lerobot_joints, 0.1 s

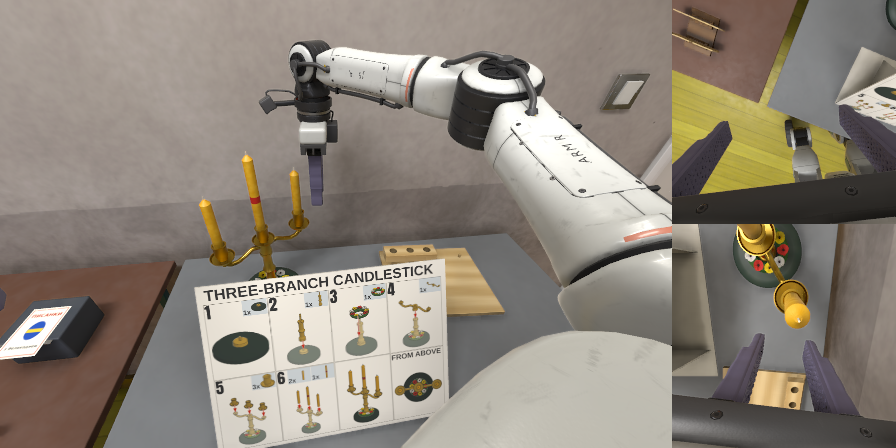R joints 108 37 -108 53 -75 93 142, 595 -356 272, 0 0 -100, 80 -61 0, 46. L joints 126 32 -105 86 -60 98 -128, 470 170 384, 0 0 -100, 0 -100 0, 128. Torso joints 372. Base. Head -38 37. Camera 139 -53 595, 63 -49 -60, -61 -79 0
{"right_j1.pos": 107.8, "right_j2.pos": 36.5, "right_j3.pos": -108.0, "right_j4.pos": 52.8, "right_j5.pos": -74.6, "right_j6.pos": 92.9, "right_j7.pos": 141.6, "right_grip.pos": 36, "left_j1.pos": 126.4, "left_j2.pos": 32.5, "left_j3.pos": -105.1, "left_j4.pos": 86.1, "left_j5.pos": -60.2, "left_j6.pos": 97.5, "left_j7.pos": -128.5, "left_grip.pos": 100, "t1.pos": 371.8, "forward.pos": 0.0, "left.pos": 0.0, "turn_left.pos": 0.0, "pan.pos": -37.9, "tilt.pos": 36.9}

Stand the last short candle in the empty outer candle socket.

{"right_j1.pos": 114.3, "right_j2.pos": 47.1, "right_j3.pos": -110.8, "right_j4.pos": 66.3, "right_j5.pos": -74.1, "right_j6.pos": 94.3, "right_j7.pos": 144.1, "right_grip.pos": 59, "left_j1.pos": 126.4, "left_j2.pos": 32.5, "left_j3.pos": -105.1, "left_j4.pos": 86.1, "left_j5.pos": -60.2, "left_j6.pos": 97.5, "left_j7.pos": -128.5, "left_grip.pos": 100, "t1.pos": 371.6, "forward.pos": 0.1, "left.pos": 0.0, "turn_left.pos": 0.0, "pan.pos": -37.7, "tilt.pos": 36.9}
